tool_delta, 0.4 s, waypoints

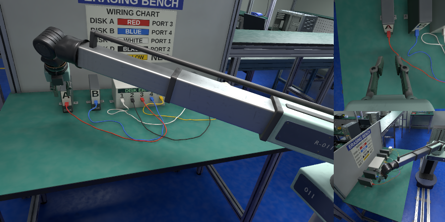R -346 402 767, -14 90 42, 95 0 31, 30. Base. Camera 1364, 5 50 86, 100 -10 0

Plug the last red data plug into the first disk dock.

done
